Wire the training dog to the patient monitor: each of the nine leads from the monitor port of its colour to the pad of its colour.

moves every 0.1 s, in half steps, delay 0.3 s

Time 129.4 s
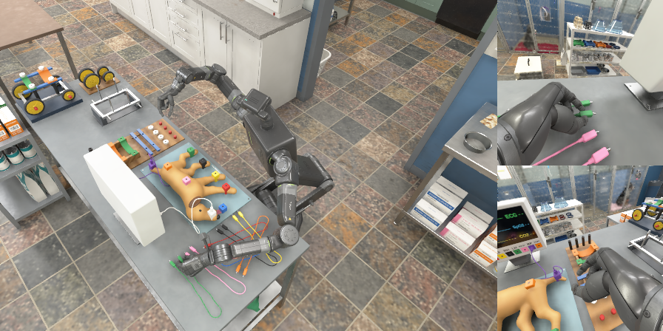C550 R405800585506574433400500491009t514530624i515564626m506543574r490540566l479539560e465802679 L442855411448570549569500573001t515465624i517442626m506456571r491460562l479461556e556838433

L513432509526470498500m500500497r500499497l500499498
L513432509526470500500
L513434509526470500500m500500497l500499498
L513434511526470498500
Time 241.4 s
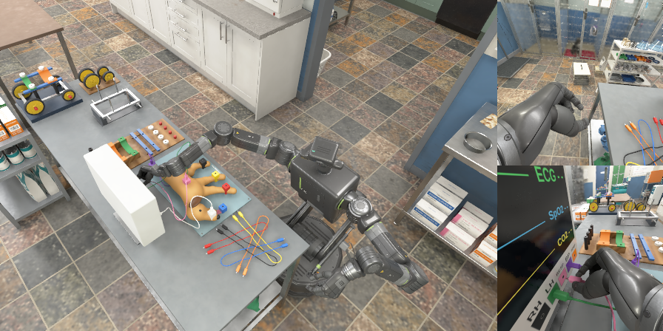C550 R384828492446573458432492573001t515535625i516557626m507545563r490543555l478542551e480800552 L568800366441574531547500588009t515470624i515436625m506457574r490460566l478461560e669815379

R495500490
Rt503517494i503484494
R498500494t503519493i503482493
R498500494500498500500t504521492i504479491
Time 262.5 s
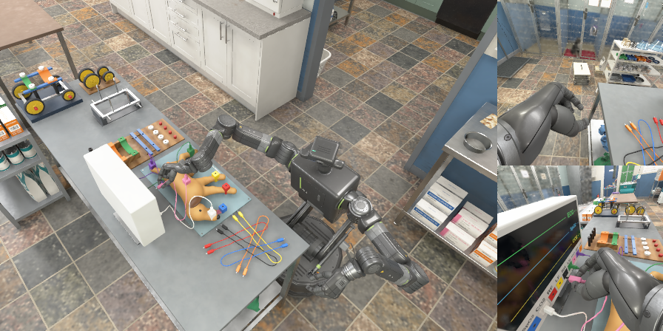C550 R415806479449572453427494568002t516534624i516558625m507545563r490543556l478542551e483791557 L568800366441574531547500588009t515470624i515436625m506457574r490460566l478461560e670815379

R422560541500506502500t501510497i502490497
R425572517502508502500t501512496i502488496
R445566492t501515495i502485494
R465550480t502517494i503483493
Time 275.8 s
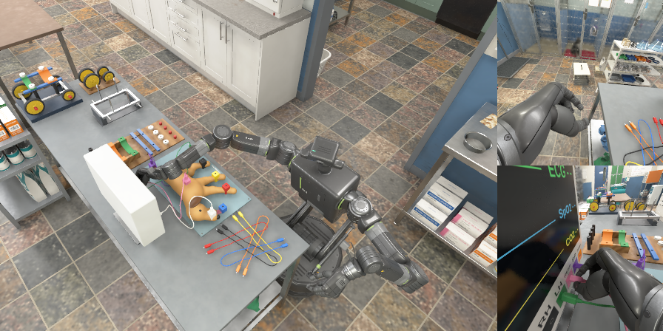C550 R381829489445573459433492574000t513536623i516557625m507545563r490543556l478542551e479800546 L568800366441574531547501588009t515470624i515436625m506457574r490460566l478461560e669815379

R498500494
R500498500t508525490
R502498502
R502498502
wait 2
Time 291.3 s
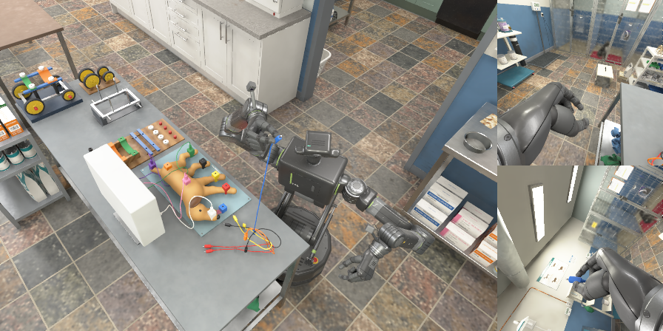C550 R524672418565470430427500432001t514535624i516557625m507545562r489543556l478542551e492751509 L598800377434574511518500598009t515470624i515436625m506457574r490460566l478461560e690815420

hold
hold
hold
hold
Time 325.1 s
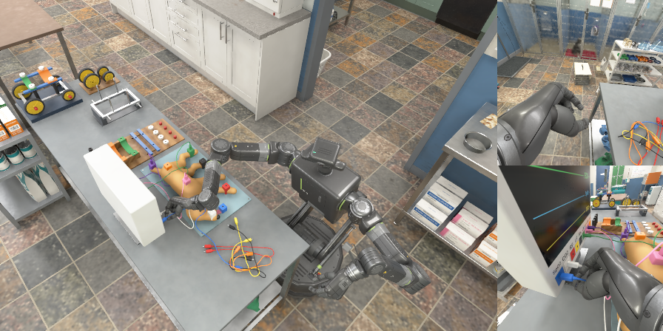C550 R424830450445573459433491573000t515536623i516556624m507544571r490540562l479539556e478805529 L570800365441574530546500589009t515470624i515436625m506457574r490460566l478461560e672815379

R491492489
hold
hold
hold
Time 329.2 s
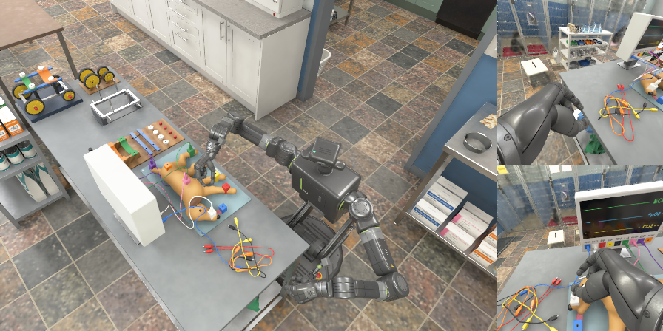C550 R467800476526574438408500461010t515529624i516564625m506544574r490540566l479539559e493807581 L552819375467573560587499549009t515470624i515436625m506457574r490460566l478461560e654826374

B499501438
B499501436
B500502441
B500502449
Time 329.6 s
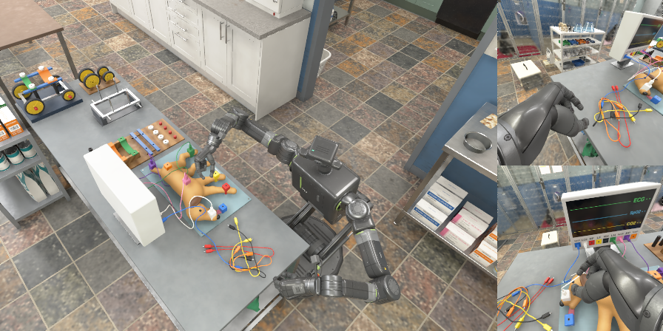C550 R465800489520574436405500469010t515529624i516564625m506544574r490540566l479539559e500807592 L540819381473573563591499541009t515470624i515436625m506457574r490460566l478461560e642826370

B500501465
B500500483
hold
hold
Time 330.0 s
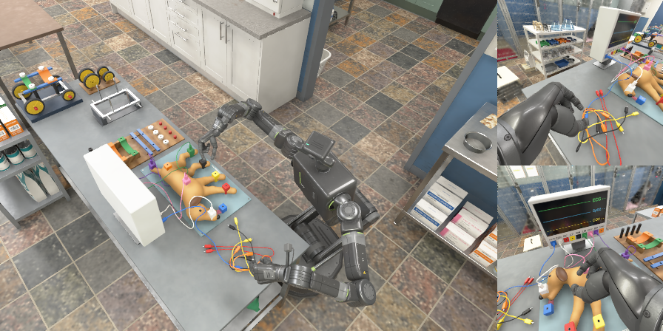C550 R465800515509574433401500487010t515529624i516564625m506544574r490540566l479539559e518807609 L520819395485573567597499524009t515470624i515436625m506457574r490460566l478461560e618826366

L489514513500514500500 B500500500
L476530526502528500500
L464542534502538500500
L464540532502538500500
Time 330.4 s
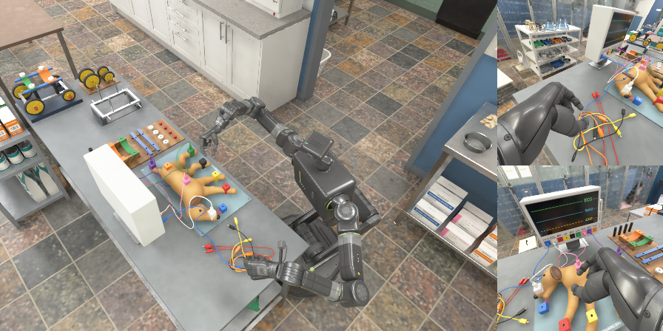C550 R465800519507574433401500490010t515529624i516564625m506544574r490540566l479539559e521807612 L516819398487573567598499521009t515470624i515436625m506457574r490460566l478461560e613826366

L468540534502538500500
L470540532502536500500
L470540532502536502500
L470542532502536502500
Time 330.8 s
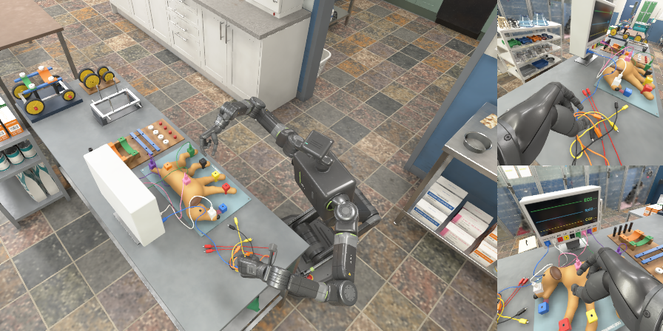C550 R465800519506574433401500490010t515529624i516564625m506544574r490540566l479539559e521807612 L512825403500572569600499501009t515470624i515436625m506457574r490460566l478461560e602831369

L470542534500536500500
L474544534500536500500
L476546534502536500500
L482548531502532500500
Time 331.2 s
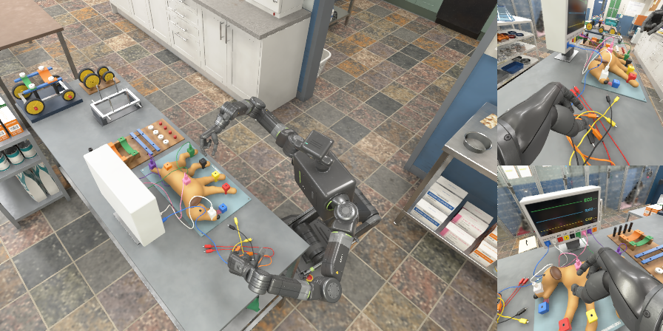C550 R466800519506574433401500490010t515529624i516564625m506544574r490540566l479539559e521807612 L505835410519571568596500473009t515470624i515436625m506457574r490460566l478461560e588835374

L490544525500520502500
L497538516
L503528508
L506516504500500500500
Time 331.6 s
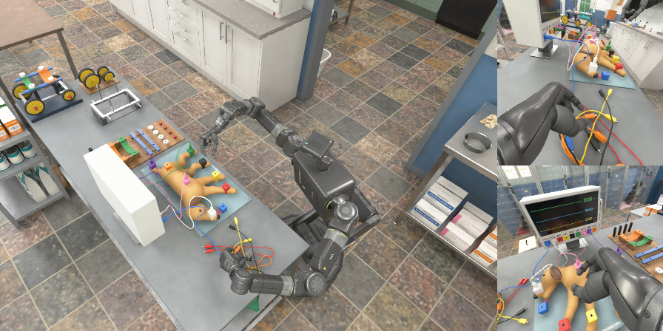C550 R465800519506574433401500490010t515529624i516564625m506544574r490540566l479539559e521807612 L500844416536570562587500450009t515470624i515436625m506457574r490460566l478461560e576837381

L504506502
hold
hold
hold
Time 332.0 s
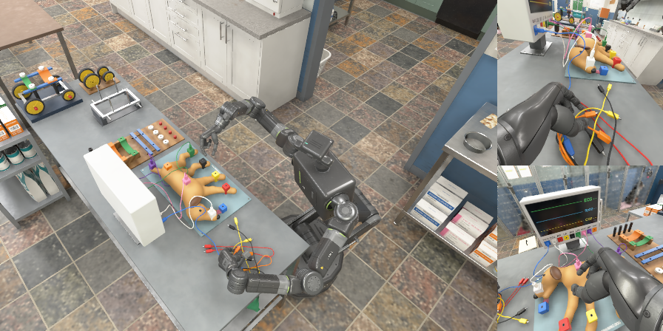C550 R466800519506574433401500490010t515529624i516564625m506544574r490540566l479539559e521807612 L500851419538571560585500447009t515470624i515436625m506457574r490460566l478461560e575840383

L506514526500506500500
L507530546500512500500e495514510
L507536544
L503528520500504500500
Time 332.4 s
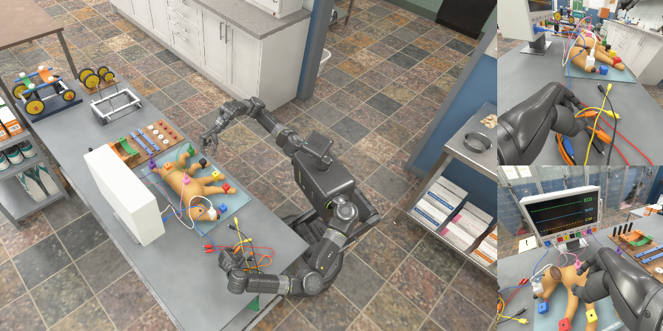C550 R465800519506574433401500490010t515529624i516564625m506544574r490540566l479539559e521807612 L500851419538571560585500447009t515470624i515436625m506457574r490460566l478461560e575840383

L502520506
L502514500
hold
hold
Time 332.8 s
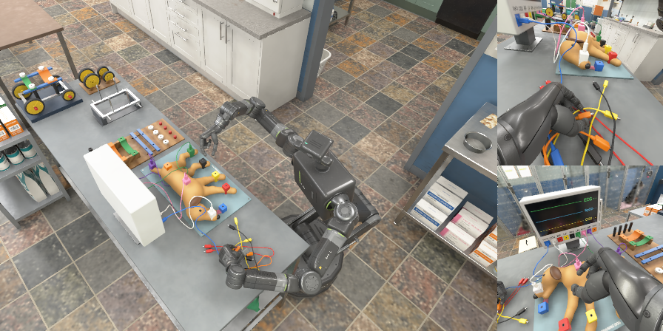C550 R465800519507574433401500490010t515529624i516564625m506544574r490540566l479539559e521807612 L501858426541570558581500442009t515470624i515436625m506457574r490460566l478461560e575843385

hold
Lt500494500i500504500
L504498500
L504498500500500500500t500494500i500504500
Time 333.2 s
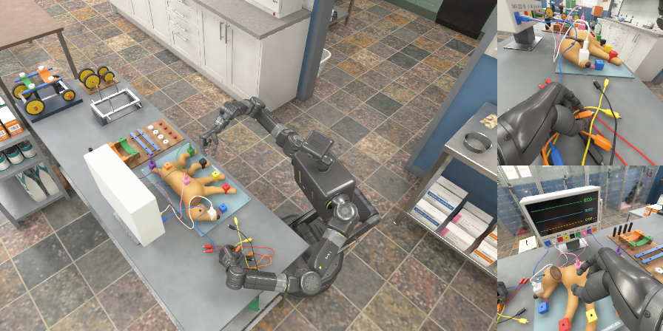C550 R466800519506574433401500490010t515529624i516564625m506544574r490540566l479539559e521807612 L500859426541571558582500442009t515470624i516437625m506457574r490460566l478461560e575843385

L504498500t500495500i500505500
Lt500499500i500502500
L504496500t501489497i502511497m500500499r500500499l500500499
L504480500t502479492i504521492m500500497r500500497l501500497
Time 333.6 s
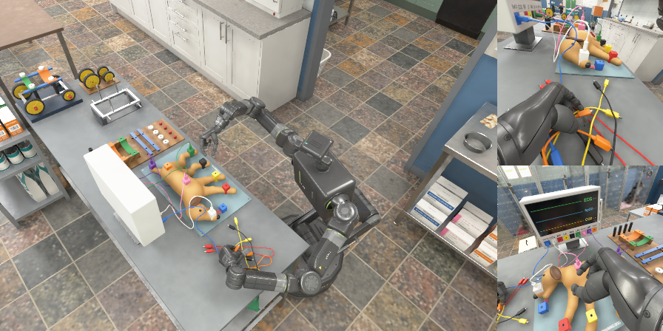C550 R465800519507574433401500490010t515529624i516564625m506544574r490540566l479539559e521807612 L500859426541570558582501442002t515465625i516439626m506457574r490460566l478461560e575844385

L504458498500498500500t503473488i505527488
L506430494500490502500m500500497r500500497l501499497
L511412491500478502500m500500497r500500497
L517400487500468502500m500500497r500500497l500500498
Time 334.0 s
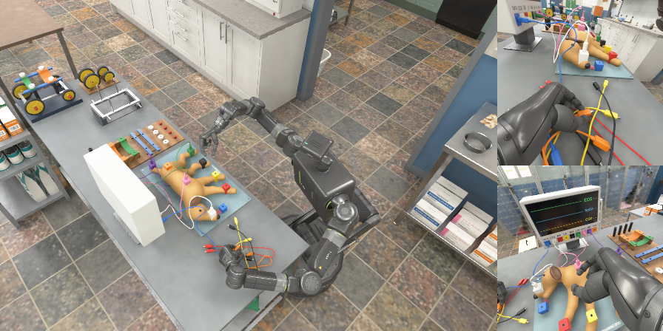C550 R465800519507574433401500490010t515529624i516564625m506544574r490540566l479539559e521807612 L501857426541570558582500442000t515463624i517440626m506457572r490460564l479461558e575843385

L521398485502462502500m500500497r500500497l500500498
L521394483502460504500e548464463
L523394482502460504500m500500497r500499497l500499498e546458465
L523394482500460504500e542454469
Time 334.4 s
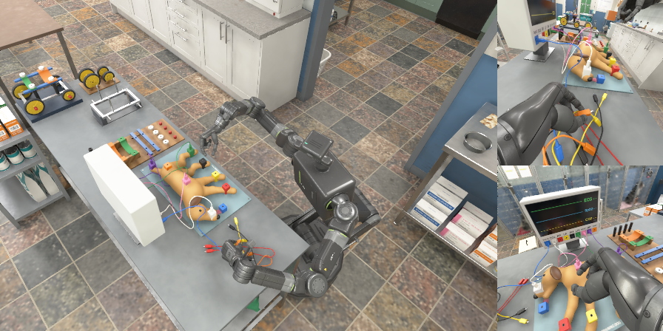C550 R466800519507574433401500490010t515529624i516564625m506544574r490540566l479539559e521807612 L502840425530571564590501456000t514462624i516441626m506456569r490460561l479460555e579839380

L525396482500460502500m500500497l500499498
L525392482502458502500m500500497r499499499
L523394484502458504500
L523392486502460504500
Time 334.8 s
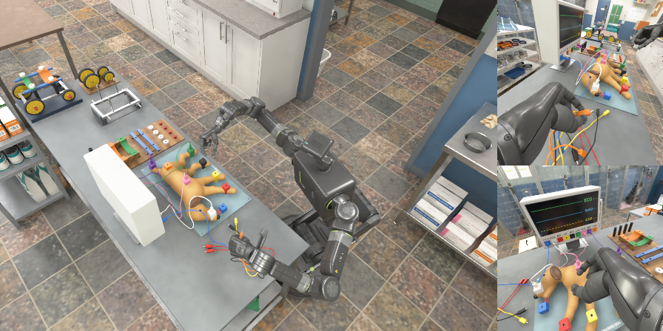C550 R466800519507574433401500490010t515529624i516564625m506544574r490540566l479539559e522807612 L505819421509571570598503483000t514462624i516440626m506456566r490459558l479459553e588831373

L521394487502460502500m500499499r500499499l500499499
L521394489500460502500
L519394491500460504500
L518392493500458504500
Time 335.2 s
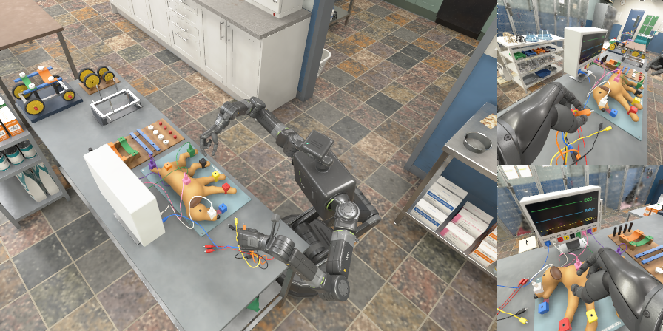C550 R466800519507574433401500490010t515529624i516564625m506544574r490540566l479539559e521807612 L509798418488570570599505511000t514462624i516440626m507456563r490459557l478459552e594821369

L514392493502460504500e495424508
L512392495508464507500
L512394495515470515500
L512396497519476521500
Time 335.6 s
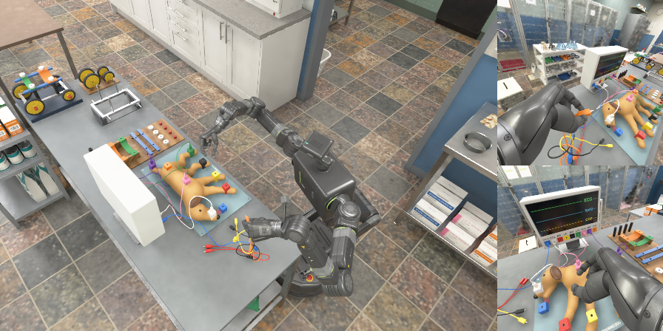C550 R466800519507574433401500490010t515529624i516564625m506544574r490540566l479539559e521807612 L511777416467570564592507539000t514462624i516440626m507455563r490458556l478458551e594808369

L510398499522478525500
L508396499524480527500
L506396500524480529500
L506396502524480529500
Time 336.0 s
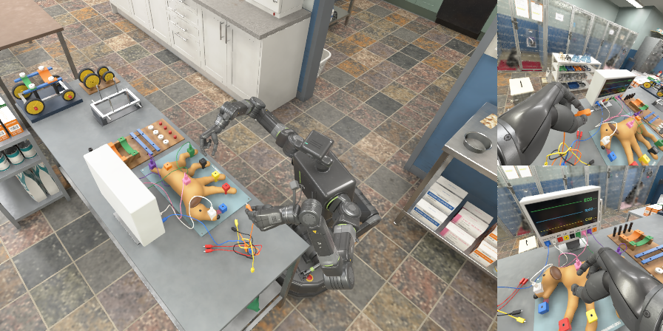C550 R465800519507574433401500490010t515529624i516564625m506544574r490540566l479539559e521807612 L512758415450561562582510556000t514462624i516440626m507455563r490458556l478458551e593796371

L508398501524480527500e495458516
L508398501524480527500
L508396501524478529500
L506396502526478528500
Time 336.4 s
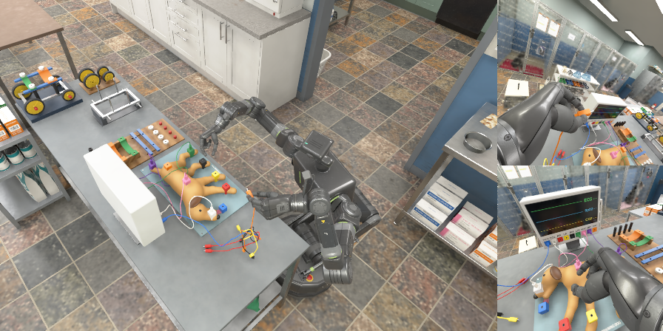C550 R465800519507574433401500490010t515529624i516564625m506544574r490540566l479539559e521807612 L512734415430537561570514570000t514462624i516441626m507455563r490458556l478458551e591790374

L504396502526478526500
L504398502524480527500
L506398504524480527500
L506398504524478529500e487446543
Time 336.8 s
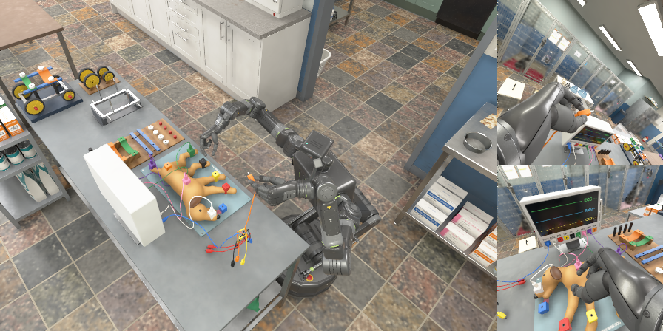C550 R466800519506574433401500490010t515529624i516564625m506544574r490540566l479539559e521807612 L513713415417513554556513582000t514462624i516440626m507455563r490458556l478458551e589781378

L506396504524478529500e487444549
L504396504524478529500e486444555
L504394504524480527500e484440565
L504392504517486519500e493434575
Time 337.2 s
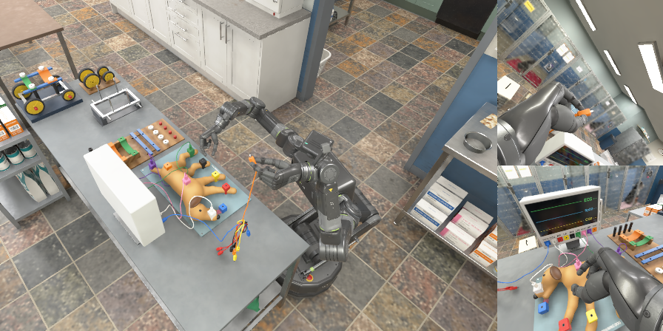C550 R465800519507574433401500490010t515529624i516564625m506544574r490540566l479539559e521807612 L512692415410489542541508591000t514462624i516440626m507455563r490458556l478458551e585771386

L506394502509492509500
L506412498
L506436498
L504466496
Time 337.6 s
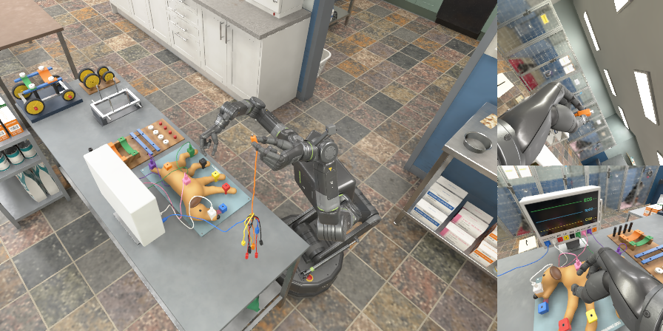C550 R465800519507574433401500490010t515529624i516564625m506544574r490540566l479539559e521807612 L512670416409471529530500595000t514462624i516440626m507455563r490458556l478458551e583758399

hold
hold
hold
hold
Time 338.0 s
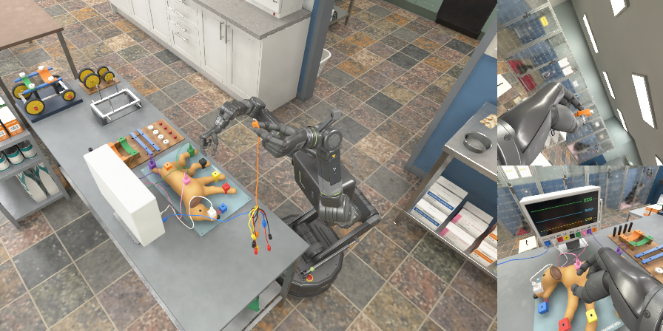C550 R466800519506574433401500490010t515529624i516564625m506544574r490540566l479539559e521807612 L513659416409470528529500596000t514462624i516440626m507455563r490458556l478458551e584748412

hold
hold
L506498496
L508498495
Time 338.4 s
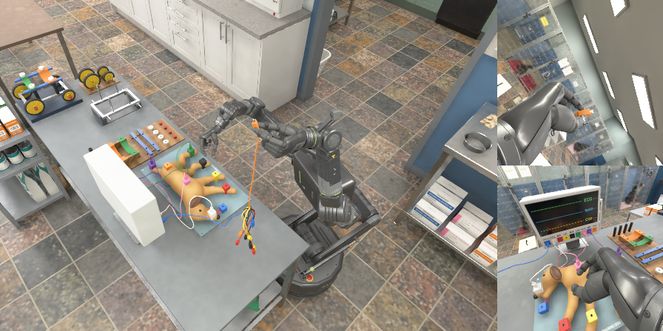C550 R465800519507574433401500490010t515529624i516564625m506544574r490540566l479539559e521807612 L512659416409470528529500596000t514462624i516440626m507455563r490458556l478458551e584748412

hold
hold
hold
hold
